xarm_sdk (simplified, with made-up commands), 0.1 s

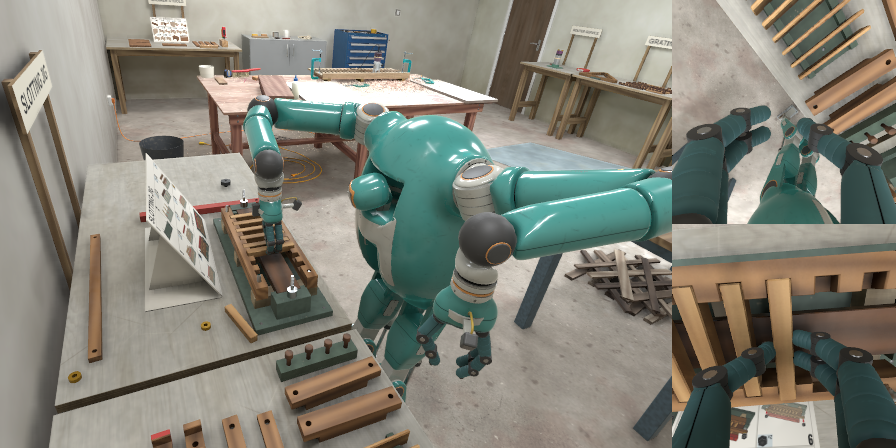R 381 -97 101, -1 3 -100, 2 100 3, 13, tips 0 -16 145, 12 15 147, -12 15 146. L 259 469 213, 0 0 -100, 76 -65 0, 25, tips 0 22 146, 12 -21 147, -12 -21 146. Base. Camera 653 785 721, -40 -76 -51, -90 42 8
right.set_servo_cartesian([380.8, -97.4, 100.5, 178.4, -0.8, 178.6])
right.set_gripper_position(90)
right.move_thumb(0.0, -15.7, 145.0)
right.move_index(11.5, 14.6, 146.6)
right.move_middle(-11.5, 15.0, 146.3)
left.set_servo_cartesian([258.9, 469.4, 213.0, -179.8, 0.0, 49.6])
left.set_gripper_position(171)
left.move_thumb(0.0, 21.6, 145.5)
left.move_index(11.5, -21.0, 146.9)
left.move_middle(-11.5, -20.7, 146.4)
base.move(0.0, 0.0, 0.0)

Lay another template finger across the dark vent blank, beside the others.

right.set_servo_cartesian([380.8, -97.4, 92.5, 178.4, -0.7, 178.7])
right.set_gripper_position(0)
right.move_thumb(0.0, -0.2, 138.2)
right.move_index(11.5, 1.8, 141.4)
right.move_middle(-11.5, 3.1, 142.1)
left.set_servo_cartesian([258.8, 469.5, 213.2, -179.8, 0.0, 49.6])
left.move_thumb(0.0, 21.5, 145.1)
left.move_index(11.5, -20.9, 147.0)
left.move_middle(-11.5, -20.3, 146.3)
base.move(-0.1, -0.2, 0.0)
